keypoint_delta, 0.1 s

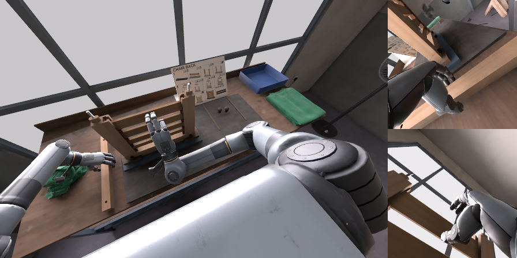R -167 418 325, -41 1 91, -1 -100 1, 58, tips 17 10 124, 27 84 125, 6 84 125, -13 41 66. L -488 707 238, 0 100 0, -92 0 -40, 56, tips 17 -11 124, 27 -83 125, 6 -83 124, -16 -83 121. Base. Head -24 55. Camera 742, 0 82 57, 100 0 0

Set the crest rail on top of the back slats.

R500500500500504500500495500t500500500i500500500m500500500r500500500 L500507500496500498504500502t500500500i500500500m500500500r500501500 B500500500
